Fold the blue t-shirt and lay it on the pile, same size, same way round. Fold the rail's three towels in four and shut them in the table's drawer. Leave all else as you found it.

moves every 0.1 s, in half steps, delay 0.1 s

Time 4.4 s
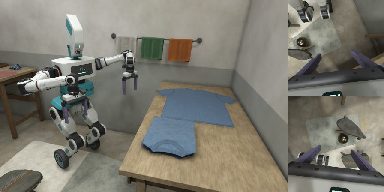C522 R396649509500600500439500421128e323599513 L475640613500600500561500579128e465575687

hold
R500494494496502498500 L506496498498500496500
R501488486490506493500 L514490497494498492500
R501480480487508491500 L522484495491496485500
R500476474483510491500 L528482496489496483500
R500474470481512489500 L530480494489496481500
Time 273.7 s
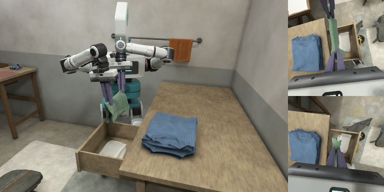C522 R460598462515599502404514524008e397561505 L471598503506595469404514524008e539547541

R500500500500500500500 L500500500
hold
hold
hold
hold
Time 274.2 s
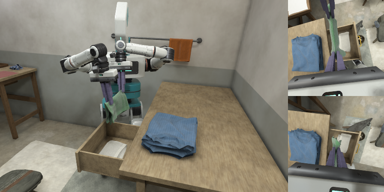C522 R460598462515599502404514524008e397561505 L471598503506595469404514524008e539547541

hold
hold
hold
hold
hold
hold
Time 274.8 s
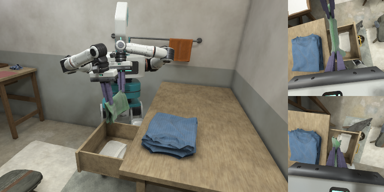C522 R460599462515599502404514524008e397561505 L471598503506595469404514524008e539547541

R500504500 L500504500
R500524500 L502524502500500498500
R502546500500500498500 L502546502
R502566498498500496500 L502564500498500496500
R504576498498500496500 L504578502
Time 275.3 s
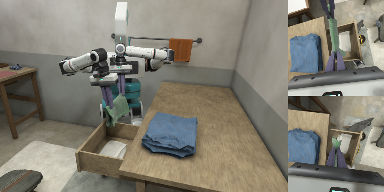C522 R461606462516599502404515524008e395564505 L471605503507595468404515524008e539549540

R504584500498500496500 L502584502498498496500
R504586500498500496500 L504588502
R504588500500500496500 L504590502500500496500
R504586498500500496500 L506586502500500496500
R506580498498500496500 L506580502500498496500
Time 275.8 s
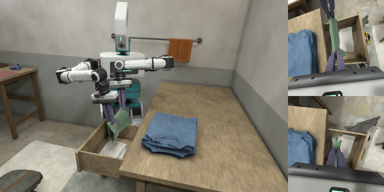C522 R462629462519598501404518523008e389576504 L472629504511594467405519523008e539559536

R508570498496500496500 L506572500498498496500
R512562497497500490500 L510564499499500490500
R516556495497502484500 L518556497497500484500
R522550493495502482500 L524550495495500482500
R529546492495500482500 L530546494495500482500
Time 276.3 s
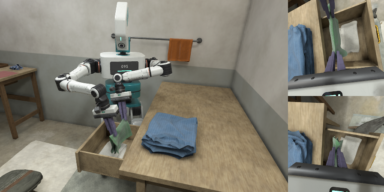C522 R465648461528596499407528523008e386587505 L475647503519592465407528522008e536568534

R533542490495500482500 L535542492497500482500
R533538490495500482500 L535538492497500482500
R535532490495500482500 L535532492495498482500
R537528490495500482500 L537528492495498482500
R537524490495502482500 L539526492497500484500
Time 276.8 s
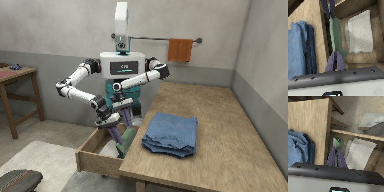C522 R475658459544590496412543521008e385596507 L484658501534586461413544521008e532572533

R537522490495502484500 L539524492497500484500
R531520492495500484500 L530520494497500482500
R520518495495500484500 L520518497497500484500
R504516496497500490500 L508514498497498490500
R494514500498500496500 L498512502
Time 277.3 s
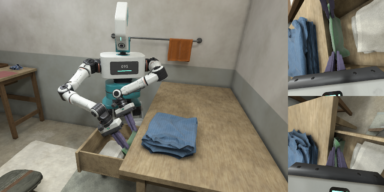C522 R482665457556582492420556519008e386603509 L492664499545579459420556519008e528576532

R488512501 L490512503
R482512503 L484512505
R480512505 L480512507
R476512505 L478512507502500500500
R472512504500500504500 L474512506502500504500
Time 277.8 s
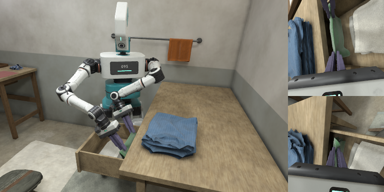C522 R478668458557582492420557519008e382605511 L488668500546578458420557519008e524579532

R468514506502500508500 L467512508504500508500
R463514508503500510500 L463514510503500510500
R457516509503500510500 L459516512503500510500
R455518509501500512500 L455516511503500510500
R455518509501500512500 L455516511503500510500
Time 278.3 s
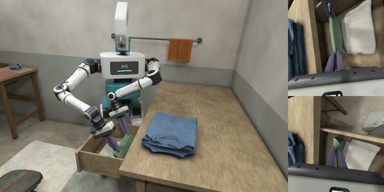C522 R468672460550586494416551520008e378605512 L479672502540582460416550520008e520582532

R455518509503500516500 L457518511503500516500
R457520509505500520500 L459520512505498520500
R459522510505500522500 L461522512507498522500
R459522508505500522500 L461522510507500522500
R461522508505500522500 L461520510507500522500
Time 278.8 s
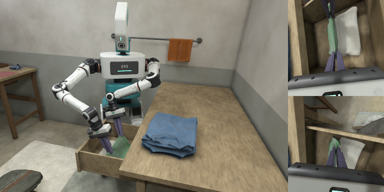C522 R457678463536593497409536521008e375603512 L468677505527589463409536521008e518587532

R463520508505502522500 L465518510505500520500
R466516506505502520500 L469516508505500518500
R470514506503500516500 L469516508505500516500
R470514506503500514500 L469514508505500514500
R470514506503500514500 L471512508503500514500
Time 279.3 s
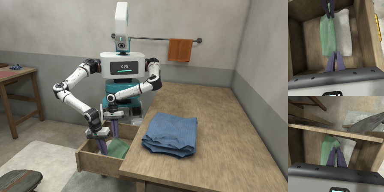C522 R449683465521598501405520523008e377602511 L459682507512594467405520523008e521592533

R474512504503500514500 L474510506503500514500
R476510503503500514500 L476510507505500514500e506504500
R478510503503500514500 L480510505505500512500e506502500
R482508503501500514500 L484508505503500512500e514510503
R490502501
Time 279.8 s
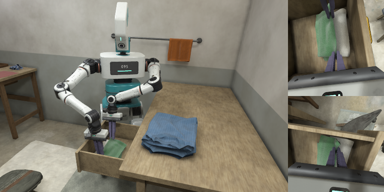C522 R443686467509600504403508523008e379602510 L453685508501595469403509523008e522594533

R494500500500500504500
L498500502502500502500
hold
R498500500500500502510 L498500502502500502506
R498502500500500504506 L496500502
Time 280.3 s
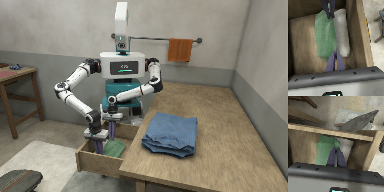C522 R442686467507600504403506523008e380602510 L452686508499595470403506524008e523595534

R496502500500500504520 L496502502502498502521
R494502500 L494502502502500504500
R492502502502500502514 L492500500502500504504
R488496503 L488494501
R486490505500500500507 L484490503500500500504
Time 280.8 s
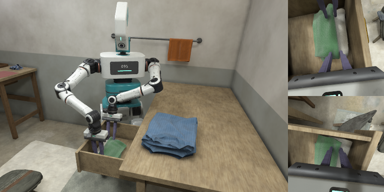C522 R440686467505600505403503523032e380601510 L450686509496596471403503523032e523596534

R486484505 L484484505
R488478503500500500504 L488476503500500500503
R494468502 L494466500
R500458500500500500503 L500458498500500500504
R506444498 L506446498
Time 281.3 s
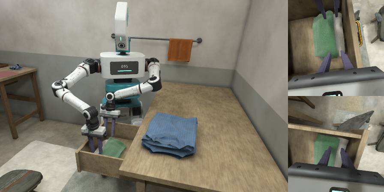C522 R437679468505600504403504524043e376598511 L447678510497596471403504523043e522592533

R508436500502500502504 L508436498500500500503
R506432498 L508430498
R508432498500500500503 L506432498500500500504
R506440498 L506440498
R504452498 L506452498
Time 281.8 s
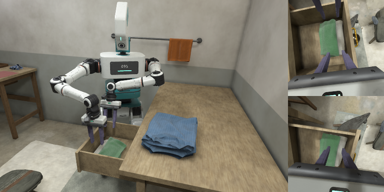C522 R439662467505600504403504524050e376592509 L449661509496596471403503523050e525584532

R504472500 L504474500
L500492500
hold
hold
R496480498500502498500 L502480496498504498500
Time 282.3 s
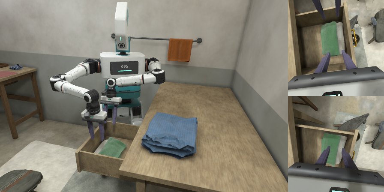C522 R440657467504600504403503524050e376589509 L450656509496596471403504523050e526581532

R494460498498506496500e482476505 L504460494496508498500
R492444500496510496500 L506446492496510496500
R490440499496512496500 L507440490496510496500
R488434499496512494500 L505432490496512496500
R488426499496512494503 L507428490494514494500
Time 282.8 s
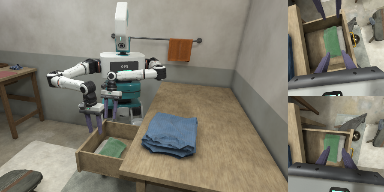C522 R438644467509600501405508531050e372584510 L451644507497595468405507531050e528574532

R486420497496514494500 L507422488494514494500
R488418497496514494500 L509418487494514494500
R486414497496516494500 L509414487492516494500
R484410497494516494500 L507410486492516494503
R484408497494516494500 L507408486492516494500
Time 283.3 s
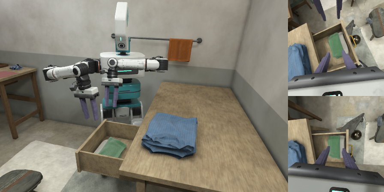C522 R434621466515599495411515544053e366576512 L453621504497593462411515544050e530562534

R486406499494516492500 L507406486492516494500
R484404497494516492500 L509404487492516492500
R482404497494518492500 L509404487494518492504
R484404497494518494500 L507406484494518494500
R486406497494516494500e499448512 L509406485492516494500
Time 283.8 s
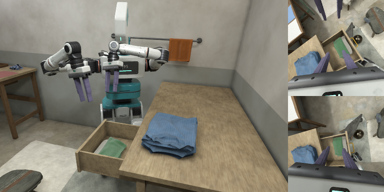C522 R429595466521597486421525556053e363567515 L455594500497590457421524557054e531549538

R486408497494516492500e497440518 L509406487492516494500
R482408497494516492503e499440520 L507408488492516494500
R484412497496516494500e505446518 L507414488492516494500
R486416497496516494500e507446520 L507416486492516494500
R486420497494514494500e509452519 L507420486492514494500
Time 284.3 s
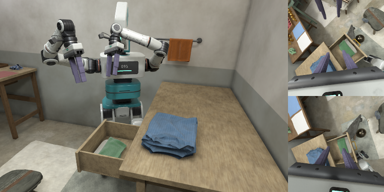C522 R425569465524595479433532566056e364552519 L457569497495588452433532566054e529538544

R488424497494512494500e511456517 L505426488494514494500
R488432497494512494500e509454521 L505432490494512496500
R488436497496512496500e511456521 L505438490494510496500
R490444497496510496500e515466513 L504444492494510496500
R492454498496508496500 L504454494496508496500e491474521
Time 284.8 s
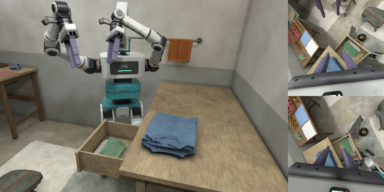C522 R422549464527592472443539572056e367539525 L459550494493586449443539572054e525530549

R496474498 L502474494498504498500e497480518
L500492498498502500500e502494506
hold
R500500500
L500498500
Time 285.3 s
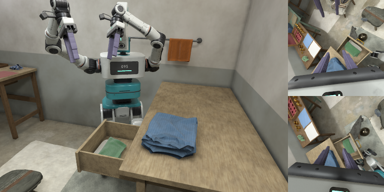C522 R421545464527591470445541573056e368536526 L459545493493585447446541573054e524527552

R500492500e500492500 L500492500e500492500
R500480500e500478500 L500478500e500478500
R500464500e500466500 L500464500e500464500
R500452500e504456500 L500452502e498456502
R500448500e508452500 L500448500e494454504
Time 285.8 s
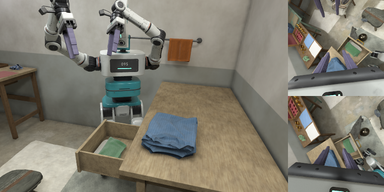C522 R421539464527591470445541573056e369531526 L459539493493585447446541573054e524522552

R500454500e504456500 L500454500e496458502
R500460500e500460500 L500462500e500460500
R500464500e498462500 L500464500e502462498
R500462500e498462500 L500462500e502460500
R500462500e498460500 L500462500e500460500
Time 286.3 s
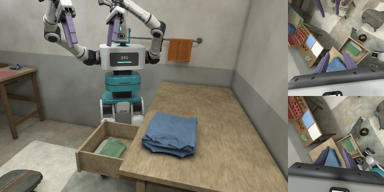C522 R421526464527591470445541573056e370519526 L459526493493585447446541573054e523510552

R500460500e500460500 L500460500e500460500
R500462500e500462500 L500462500e500462498
R500470500e494466500 L500470500e504464496
R500486500e492480500 L500486500e506478496
Re496494500 Le504492498
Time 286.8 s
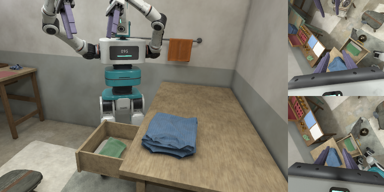C522 R421517464527591470445541573056e369509526 L459517493493585447446541573054e524500552

L500500498
hold
R500498500
hold
B500500501
B500500505
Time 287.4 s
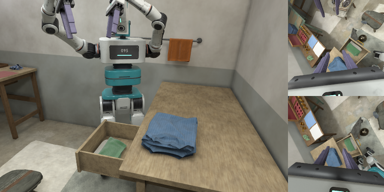C522 R421517464527591470445541573056e368508526 L459517493493585447446541573054e524499552

B500500509
B500500513
B500500517
B500500521
B500500525
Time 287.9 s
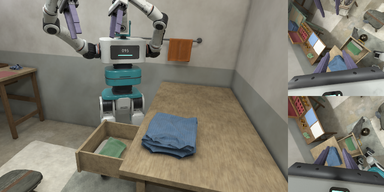C522 R428517462529591471442541570056e372508523 L465517493495585447442541571054e526499555

R502498500 L502500500 B500500529
B500500533
R502500500 B500500536
B500500540
B500500544
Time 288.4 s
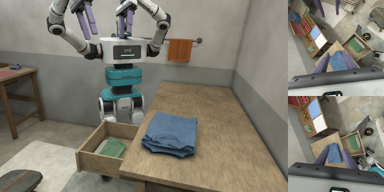C522 R446517460532591475433541563056e382508513 L479517495502585447434541563054e532499563

B500500547
B500500551
B500500554
B500500557
L502500500500498500500 B500500560
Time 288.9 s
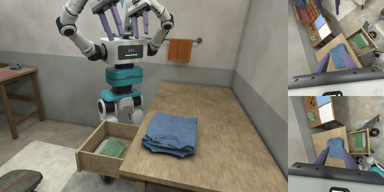C522 R475517460536591482423541549056e401508500 L500517501512585448423541549054e539499577

R502500500 B500500563
B500500566
B500500568
B500500571
B500500573
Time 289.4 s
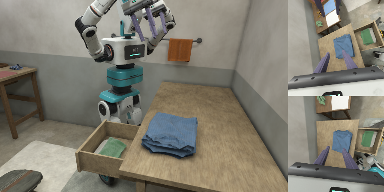C522 R512517469540591491413541528056e430508489 L526517514525585453413541527054e544499598

B500500575
L500500502 B500500577
B500500579
B500500580
B500500581
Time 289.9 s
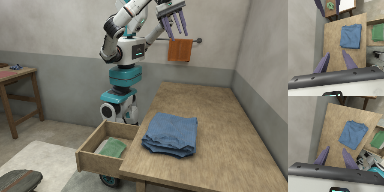C522 R550517490540591503409540501056e465508486 L550517538538585462409541500054e543499623

B500500583
B500500584
R500498502 B500500584
B500500585
B500500586
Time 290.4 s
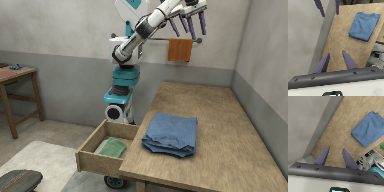C522 R583517525537591516413540472056e503508494 L567517571548585476413541471054e534499649

R500500500 B500500586
B500500586
B500500585
B500500585
B500500584
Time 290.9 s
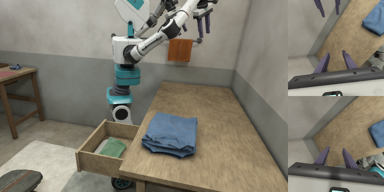C522 R603517570530591527427540445056e538508515 L573517608553585493427541445054e516499671

B500500584
B500500583
B500500582
B500500580
B500500578
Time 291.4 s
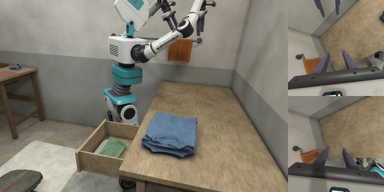C522 R607517617520591535449540424056e563508545 L567517644552585510449541424054e493499686

B500500577
B500500575
B500500573
B500500570
R500500498 B500500568
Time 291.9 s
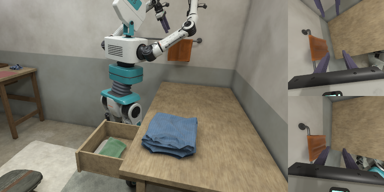C522 R598517659509591540472540413056e577508578 L552517674547585525473541413054e468499692

B500500566
B500500563
B500500560
B500500557
B500500554
